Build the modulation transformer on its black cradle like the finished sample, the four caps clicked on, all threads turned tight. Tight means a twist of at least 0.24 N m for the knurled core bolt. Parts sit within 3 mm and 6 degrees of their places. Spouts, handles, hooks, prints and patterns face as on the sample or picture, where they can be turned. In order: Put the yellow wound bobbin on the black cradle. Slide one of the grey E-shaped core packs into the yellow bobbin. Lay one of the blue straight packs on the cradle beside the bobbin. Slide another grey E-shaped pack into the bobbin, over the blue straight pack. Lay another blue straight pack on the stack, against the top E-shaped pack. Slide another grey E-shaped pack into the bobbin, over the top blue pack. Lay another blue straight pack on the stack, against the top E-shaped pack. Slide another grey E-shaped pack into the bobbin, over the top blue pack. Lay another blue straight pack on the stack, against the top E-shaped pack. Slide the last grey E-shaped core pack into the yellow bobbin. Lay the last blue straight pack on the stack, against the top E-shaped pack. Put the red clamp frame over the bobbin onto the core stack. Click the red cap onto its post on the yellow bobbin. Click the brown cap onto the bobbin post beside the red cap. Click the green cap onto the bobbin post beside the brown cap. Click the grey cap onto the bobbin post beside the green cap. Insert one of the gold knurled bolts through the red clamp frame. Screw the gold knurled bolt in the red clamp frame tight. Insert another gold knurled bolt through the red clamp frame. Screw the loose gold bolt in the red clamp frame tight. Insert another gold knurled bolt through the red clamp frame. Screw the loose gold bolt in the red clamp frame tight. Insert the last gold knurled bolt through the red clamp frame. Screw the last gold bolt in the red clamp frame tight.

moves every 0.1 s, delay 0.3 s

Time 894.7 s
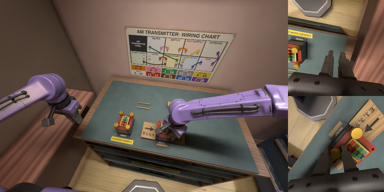C548 R533643311500600500437500577030e600545285 L422619319500600500402500518017e367575256 E505548

R527492537500458500500e522523495
R531495542500444500500e522527496
R533497543500436500500e518528498
R532497543500432500500e515528499
R532497543500430500500e511526500
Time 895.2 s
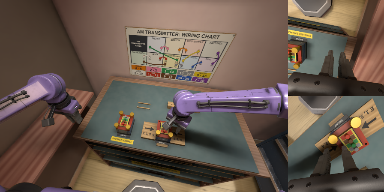C548 R538638318500600500422500562030e605547282 L422619319500600500402500518017e367575256 E505548

R532498543500430500509e508526502
R532498543501429499500e505524503
R532498543501430499500e502522505
R532497543501430500500e499522507
R532497543500430500500e496519508
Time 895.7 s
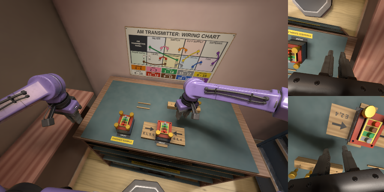C548 R552636337500600499406499467039e611558282 L422619319500600500402500518017e367575256 E505548

R531498543500430500500e493519510
R531499543501431500500e491519511
R530501542501436500500e488519513
R529505539501445500500e486519514
R522509530501462499500
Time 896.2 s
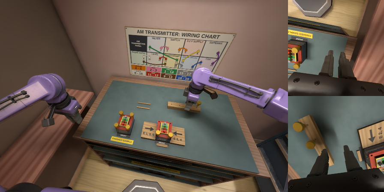C548 R563635352500600499464499407039e610566284 L422619319500600500402500518017e367575256 E505548

R515512521
R507510511
R502507505501498500500
hold
hold
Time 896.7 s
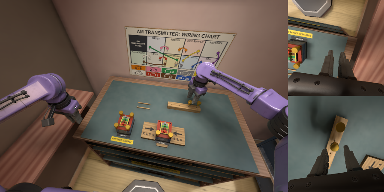C548 R574638366500600499532499405039e605573289 L422619319500600500402500518017e367575256 E505548

hold
R500505500501500499500
R500509500502500499500
R499514499
R500515499
R499514499
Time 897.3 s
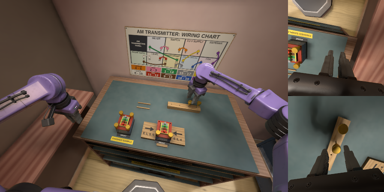C548 R574640367500600500533500405039e605574290 L422619319500600500402500518017e367575256 E505548

R500510500
hold
R500502500
hold
R500500500500500500461
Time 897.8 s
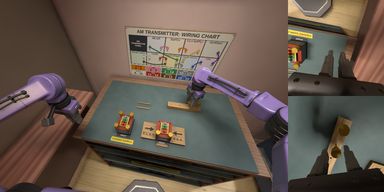C548 R574645367501600502533501406039e605576289 L422619319500600500402500518017e367575256 E505548

hold
hold
hold
hold
hold
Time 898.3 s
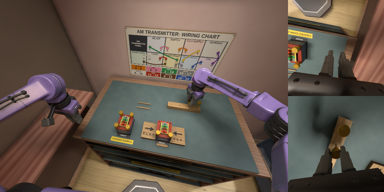C548 R574646367501600502533501405024e605576290 L422619319500600500402500518017e367575256 E505548

R500492500
R499482499
R497470497e503488498
R491463494500497500500e504486496
R477467486500483500500e505489495
R462475476499465501500e504494497
R453484470499449500500e502499499
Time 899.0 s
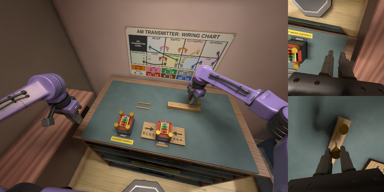C548 R574640367501600502533502405023e605574289 L422619319500600500402500518017e367575256 E505548

R449489468499439500500e501502499
R448491467499434500500e497505503
R448491467499432500500e494504505
R448490467499432500500e490505508
R448491467499432500500e489507509
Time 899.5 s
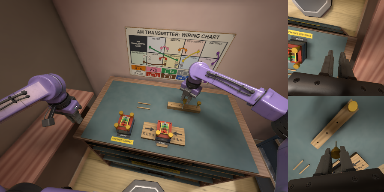C548 R558631357500600502577501437023e607572288 L422619319500600500402500518017e367575256 E505548

R448491467499432500500e486507510
R448491468499433500500e483507512
R451493468500438499500e481507513
R454495471500446500500e481507512
R464499477500463500500e483506510
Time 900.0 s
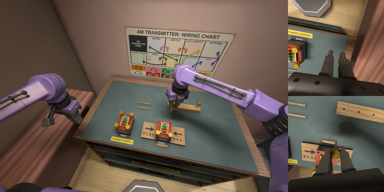C548 R538628344499600501597500525023e603574290 L422620319500600500402500518017e367575256 E505548

R475503484e488505507
R487505491
R495504496500498500500
hold
R500501500
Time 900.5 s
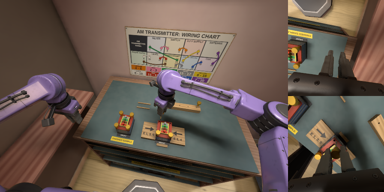C548 R523626335500600500567500574023e597576295 L422619319500600500402500518017e367575256 E505548

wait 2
R500504500499500500500
R500508500
R500512500499500501500
R500515500
R500520500
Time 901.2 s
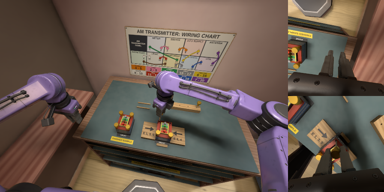C548 R521627334500600500566500575023e596577295 L422619319500600500402500518017e367575256 E505548

R500525500
R500526500e499517499
R500525500e498518499
R500520499
R500518500
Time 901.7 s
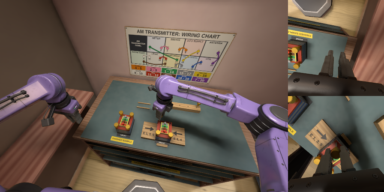C548 R521634334499600499566501575023e596580295 L422619319500600500402500518017e367575256 E505548

R500518500
hold
hold
hold
hold
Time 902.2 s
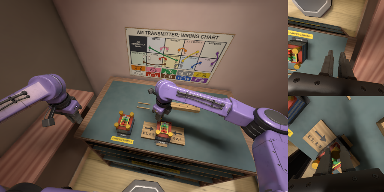C548 R521638336499600501566500575023e596585296 L422619320500600501402500518017e367575258 E505548

hold
hold
R500501500500525500500
R500501500500550500500e501489501
R500501500499571500500
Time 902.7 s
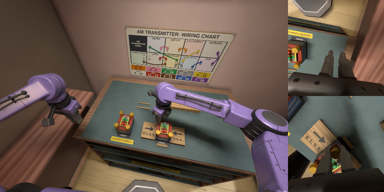C548 R521642334499600499566501575023e596586295 L422619319500600500402500518017e367575257 E505548

R500501500500579500500e501484501
R500501500500581500500
R500501500500581500500e500482501
R500501500500581500500
R500501500500581500500e498480501
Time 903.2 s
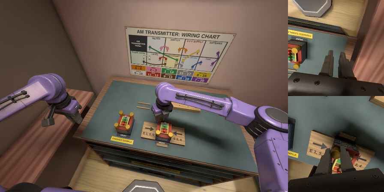C548 R521642334499600500597501523023e596581295 L422619319500600500402500518017e367575256 E505548

R500501500500582501500
R500501500500582500500e496480501
R500501500500582500500
R500501500500581501500e494481501
R500501500500581500500
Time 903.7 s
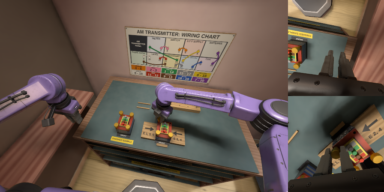C548 R521642334499600501564501423023e595573296 L422619319500600500402500518017e367575256 E505548

R500501500500581500500e493479500
R500501500500582500500
R500501500501582500500e489478500
R500501500501582500500
R500501500500581500500e487477499
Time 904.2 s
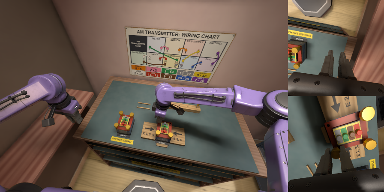C548 R521643334500600501459501409023e592564296 L422619319500600500402500518017e367575256 E505548

R500501500500581500500e486476498
R499501500500581500500e484476498
R500501500500581500500e483475497
R500501500500578499500e482476497
R500501500500557499500
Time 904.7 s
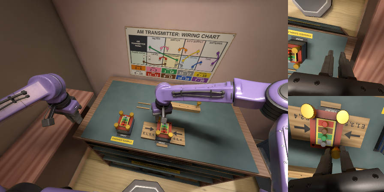C548 R521642334501600500401501486023e588555296 L422619319500600500402500518017e367575256 E505548

hold
R500501500500512499500
hold
hold
hold
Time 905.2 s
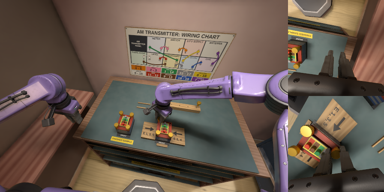C548 R521643334500600499437501578023e582547294 L422619319500600500402500518017e367575256 E505548

R500501500500500499510
R500501500500500499507
hold
R500499500500499500500
R500499500500487500500
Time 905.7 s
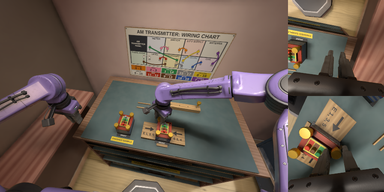C548 R521643334501600499440501580033e582546294 L422619319500600500402500518017e367575256 E505548

R500499500500465500500e510512502
R500500500500443500500
R500500500500430500500e517523503
R501500500500425500500
R501500500500425500500e517526502
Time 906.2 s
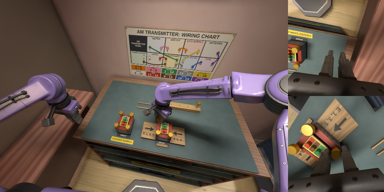C548 R521643334501600499426501567030e582547295 L422619319500600500402500518017e367575256 E505548

R500500500500424500500
R500500500500424500500e515526501
R500500500500424500500
R501500500499424500500e512524500
R501500500500424500500
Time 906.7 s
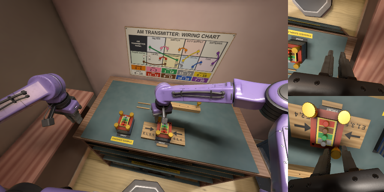C548 R521643334501600501404501472030e589556296 L422619319500600500402500518017e367575256 E505548

R500500500500424500500e509525500
R500500500500424500500
R500500500500424500500e505522500
R500500500500424500500
R500500500500424500500e503521500
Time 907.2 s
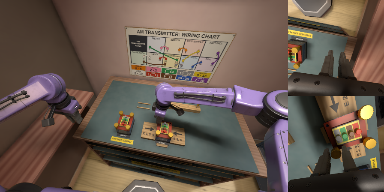C548 R521642334500600501476501403030e593565296 L422619319500600500402500518017e367575256 E505548

R500500500500424500500
R500500500500424500500e502521499
R500500500500424500500e502520499
R500500500500424500500
R500500500501424500500e500520499
